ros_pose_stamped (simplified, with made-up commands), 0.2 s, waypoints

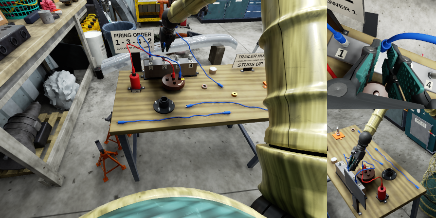R 1011 -301 211, 56 -5 -83, -9 -100 0, 15. Base. Camera 127 -24 619, 66 -20 -72, -29 -96 0
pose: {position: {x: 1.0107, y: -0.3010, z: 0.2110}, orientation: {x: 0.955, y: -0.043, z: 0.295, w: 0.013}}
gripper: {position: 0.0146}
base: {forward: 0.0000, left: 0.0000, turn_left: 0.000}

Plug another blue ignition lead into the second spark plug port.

pose: {position: {x: 1.0106, y: -0.3010, z: 0.2113}, orientation: {x: 0.955, y: -0.043, z: 0.295, w: 0.013}}
gripper: {position: 0.0000}
